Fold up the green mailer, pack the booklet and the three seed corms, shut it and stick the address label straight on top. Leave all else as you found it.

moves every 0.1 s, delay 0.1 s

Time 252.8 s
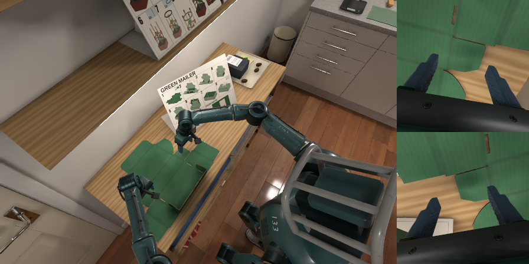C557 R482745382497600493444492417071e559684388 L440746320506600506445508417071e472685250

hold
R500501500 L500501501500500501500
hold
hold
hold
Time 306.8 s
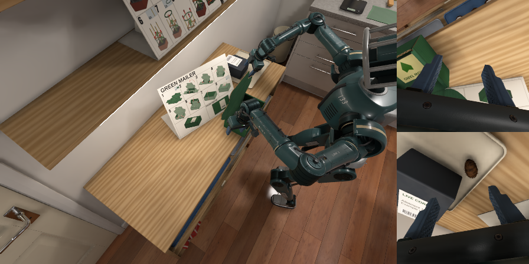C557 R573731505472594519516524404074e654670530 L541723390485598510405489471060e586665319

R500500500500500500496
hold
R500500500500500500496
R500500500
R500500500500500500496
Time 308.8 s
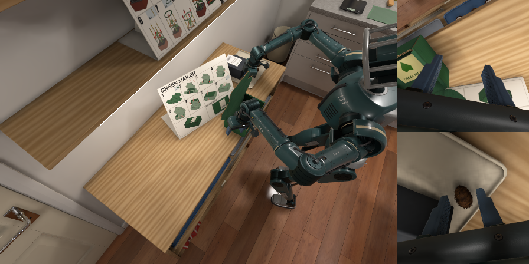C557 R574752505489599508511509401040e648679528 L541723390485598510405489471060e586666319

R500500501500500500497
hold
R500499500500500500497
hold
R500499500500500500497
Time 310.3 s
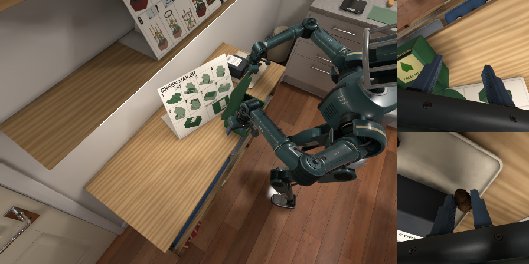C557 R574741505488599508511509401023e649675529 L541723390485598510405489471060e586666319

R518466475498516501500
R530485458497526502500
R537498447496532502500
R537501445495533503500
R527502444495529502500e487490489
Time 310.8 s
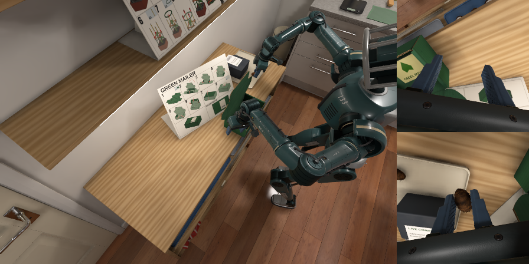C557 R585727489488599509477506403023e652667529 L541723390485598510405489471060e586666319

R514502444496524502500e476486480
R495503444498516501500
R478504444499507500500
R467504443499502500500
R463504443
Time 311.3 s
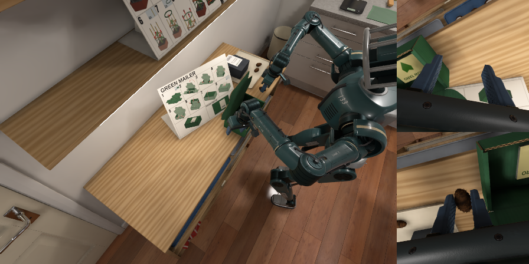C557 R588728461488599509444501417023e638662516 L541723390485598510405489471060e586665319

R462504444499500500500e461503445
R462504445e467505444
R463507447e472510444
R465512450e477515445
R472527464e483521457
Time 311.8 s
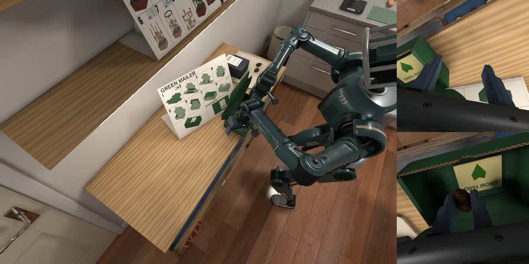C557 R569731432489599508443501418023e619665488 L541723390485598510405489471060e586665319

R481544481e489526474
R489549494
R494541499500499501518
R497525501
R499511501500500501500
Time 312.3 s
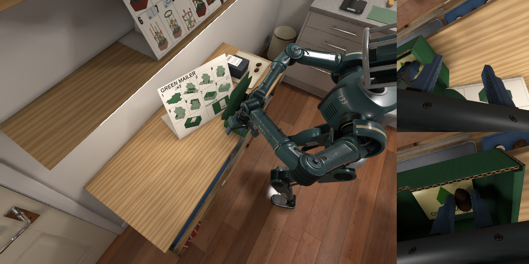C557 R561749421489599508443501418029e613678474 L541723390485598510405489471060e586665319

hold
R500499500
R501481501
R504455501
R508442505e507467511
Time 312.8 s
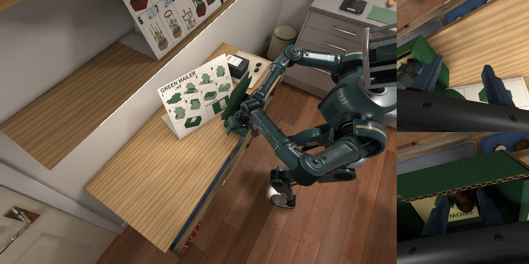C557 R561750422489599508443500418041e613678474 L541723390485598510405489471060e586666319

R512446511e510468516
R520464526e514475531
R530483542e520484549
R536495553e526489558
R538499557e532494560
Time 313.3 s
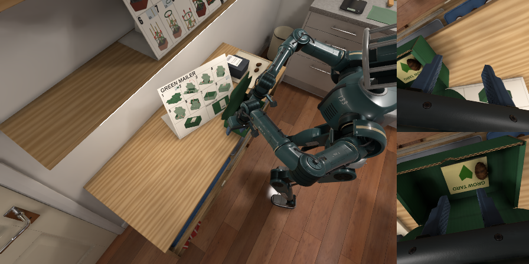C557 R569728432488599508444500417041e619664488 L541723390485598510405489471060e586666319

R539501558e537497557
R539501558e542500554
R537502558500498499500e546503550
R534502559501494498500e549506546
R526503562503485498500e550510540
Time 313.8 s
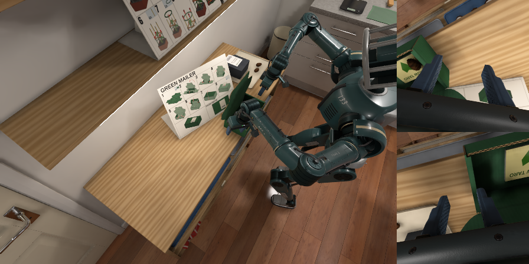C557 R589727461487599508444499417041e640662518 L541723390485598510405489471060e586666319

R517504565504474497500e549514534
R508505568505464496500e545516527
R502505569506458496500e541515521
R499506570507455496500
R498506570507454496500
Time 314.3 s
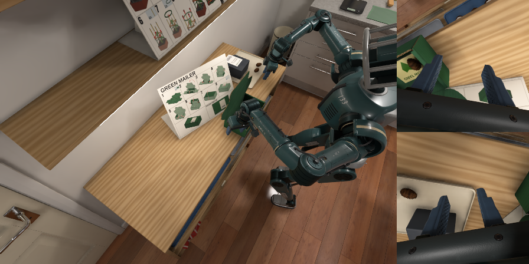C557 R597729495488599507491506401041e664669534 L541723390485598510405489471060e586666319

R498505570507454496500
R498505569507454496500
R499504549505467497500
R499502522503484498500
R499500504
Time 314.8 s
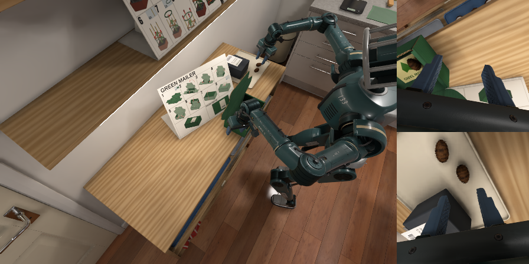C557 R596731528488599507562513423041e676676539 L541723390485598510405489471060e586666319

hold
R500501500
R499518500499504501500e499501500
R499541499499508501500
R500551500499508501500
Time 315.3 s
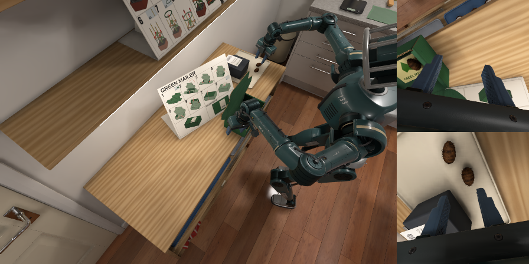C557 R596734529488599508564513424041e676676539 L541723390485598510405489471060e586665319

R500546500499504500497
R500529500
R500514500500500501497
R500504500501500501497
R500500500
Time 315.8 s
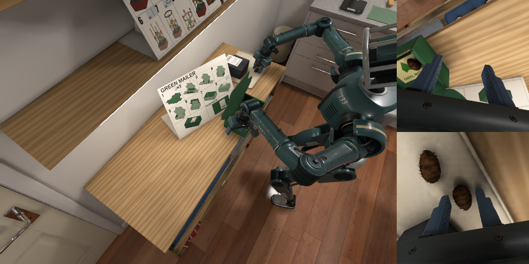C557 R596753529488599507558513420038e674681539 L541723390485598510405489471060e586665319

R500499499500500500497
R500499500
R500499500500500500497
hold
R500499500500500500497
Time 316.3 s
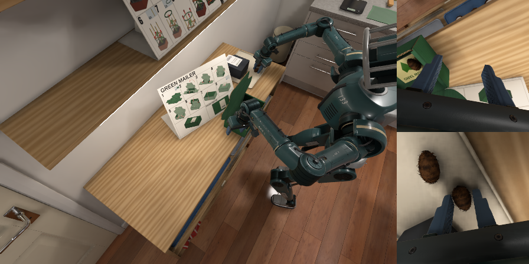C557 R596753529488599508558513420029e674681539 L541723390485598510405489471060e586665319

R500500500
R500500500500500500497
hold
R500500500500500500497
R500493500
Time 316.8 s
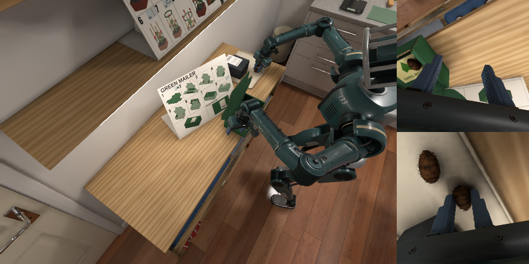C557 R596753529488599508558513420024e674681539 L541723390485598510405489471060e586665319

R500483500500500500497
R500468500
R500458500500500500497e504485499
R500452495499503500500
R501453486499508500500
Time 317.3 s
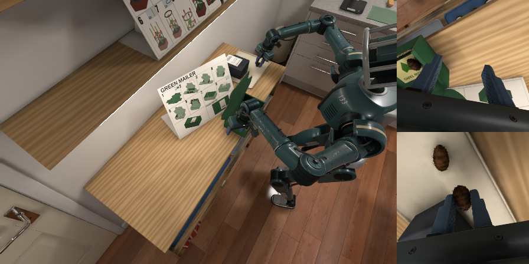C557 R596736529488599508557513419023e676676539 L541723390485598510405489471060e586666319

R501468469498519501500
R501486451496530502500
R501498441495536503500e481490494
R501501439495538503500e477488492
R501501438495539503500e471488489
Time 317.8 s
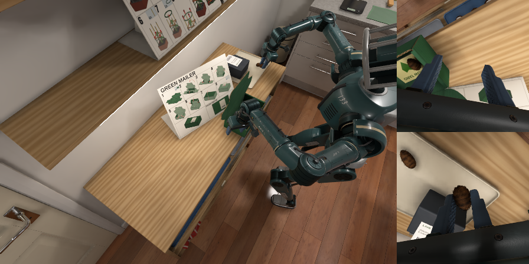C557 R596727505488599509509510401023e669670536 L541723390485598510405489471060e586665319

R501501438494539503500e468488486
R499501439494537503500
R496501440495534503500
R486501442496526503500
R474502445497518502500e452492465
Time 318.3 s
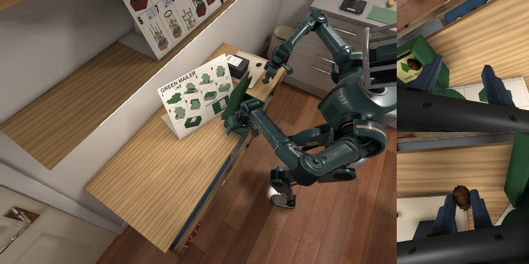C557 R595728476489599509454503412023e654665529 L541723390485598510405489471060e586665319

R464504448498509501500e451494458
R457504450e453498453
R453504451e456504450
R453504451e460507447
R454507454e466510447
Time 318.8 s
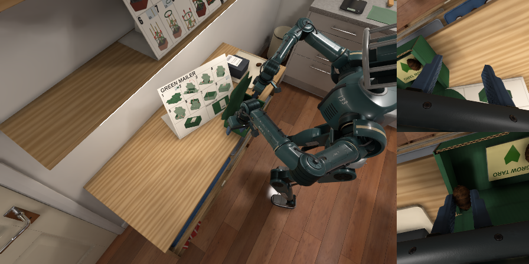C557 R575730449489599508443501418023e629664506 L541723390485598510405489471060e586666319

R457512458
R467528470
R478545484500500501500
R488549496
R494540500500500501516e496521495
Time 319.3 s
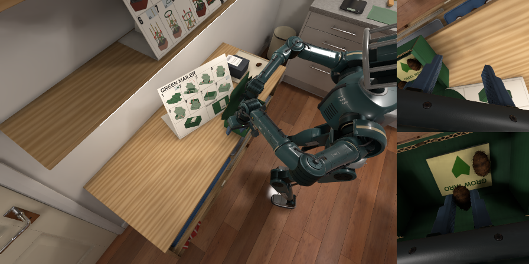C557 R559744433489599508443501418023e615673483 L541723390485598510405489471060e586666319

R497524502e499510499
hold
R500501501
R500498501
R502478501
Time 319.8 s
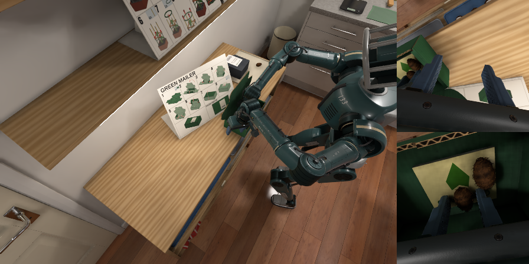C557 R558752433489599508443500418039e614679482 L541723390485598510405489471060e586666319

R504452502
R510440506e510466513
R517447512e513468519
R528467527e520476536
R540486541500500499503e527485550
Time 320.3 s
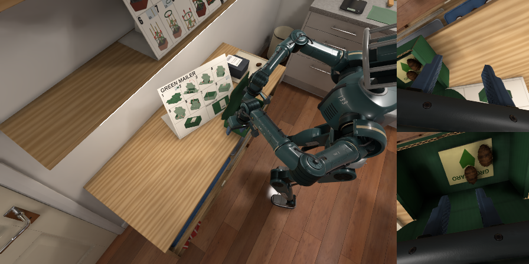C557 R563729437488599508443500418039e618667487 L541723390485598510405489471060e586666319

R548498551e535492558
R550500553e541495557
R549501553500499499500e546499554
R547501554500498499500e551502550
R539503558501493499500e553508545
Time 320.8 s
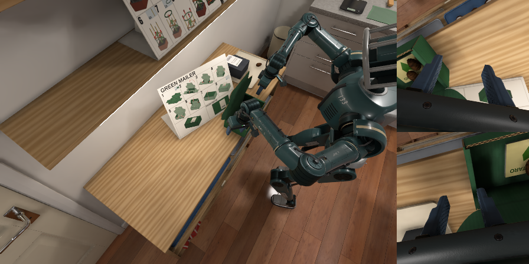C557 R587727463488599508444500417042e637663515 L541723390485598510405489471060e586666319

R529503562502486498500e554512539
R519505567503478497500e552516532
R511505571504473497500e549516525
R506505573505470497500
R504504573505469497500
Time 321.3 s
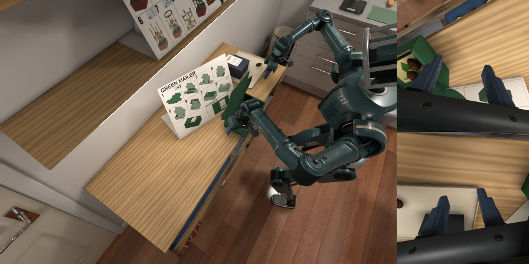C557 R599729496488599507475504403042e664669534 L541723390485598510405489471060e586665319

R504505572505469497500
R505505573505469497500
R505504573505469497500e521508504
R505504571505469497500e515504502
R503503549504478498500
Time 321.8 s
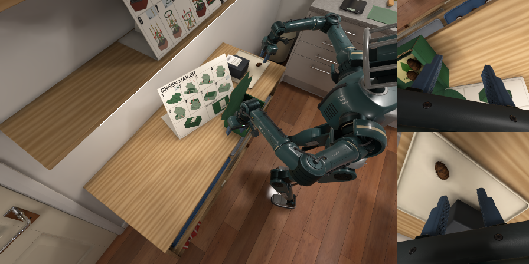C557 R601731534488599507531511405042e681676539 L541723390485598510405489471060e586665319

R501501521
hold
hold
hold
hold
hold
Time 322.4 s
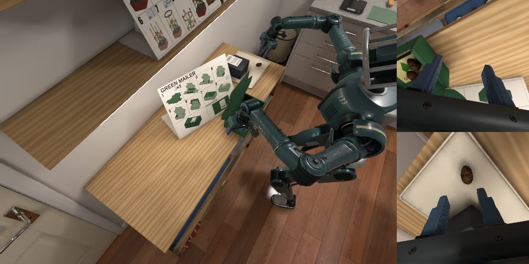C557 R601731543488599508543512411042e683677540 L541723390485598510405489471060e586666319

R499500499
hold
R499500500
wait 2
R499525500499505500500
R499548500499509501500
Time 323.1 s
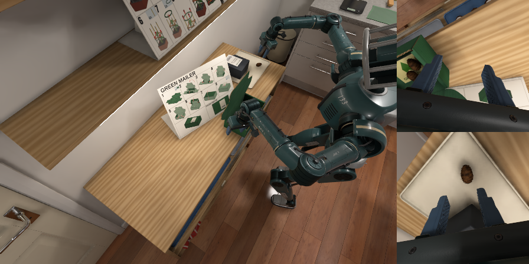C557 R601731542488599508543513411042e683676540 L541723390485598510405489471060e586666319

R500554501
R500541500499502501497
R500524500
R500511500500500500497
R500503500500500500497
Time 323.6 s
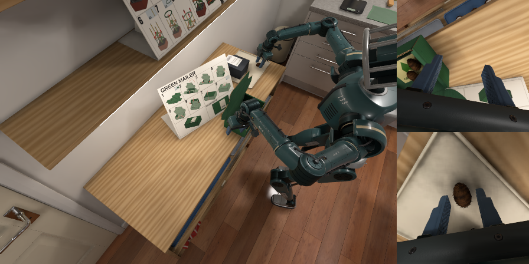C557 R601752542488599507536511407039e681682540 L541723390485598510405489471060e586666319

R500500500500500500497
R500499500500500500497
R500499500500500500497
R500499500500500500497
R500499500500500500497
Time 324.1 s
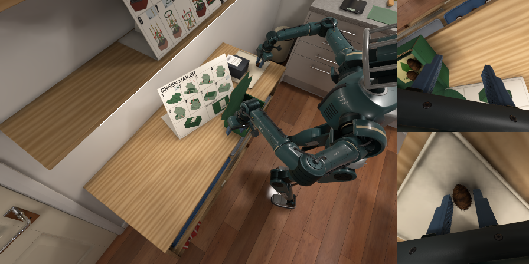C557 R601753542488599508536511407031e681682540 L541723390485598510405489471060e586666319

R500500500500500500497
R500500500500500500497
R500500500500500500497
R500500500500500500497
R500493500500500500497
